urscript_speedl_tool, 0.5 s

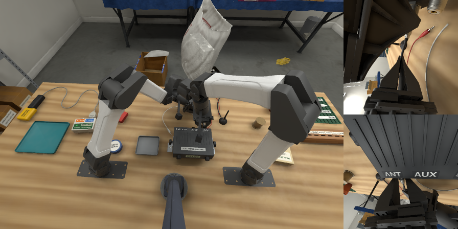R 144 579 333, 24 96 16, -97 23 6, 17. L 148 580 412, 93 29 -21, -30 96 -2, 4. Camera 634, 0 82 57, 100 0 0

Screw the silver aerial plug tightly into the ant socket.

speedl(in_tool([0.000, 0.001, 0.002, -0.38, 0.03, 0.05]), a=5) # right
rq_move(146) # right
speedl(in_tool([0.000, 0.000, 0.000, 0.00, 0.00, 0.00]), a=5) # left
rq_move(249) # left
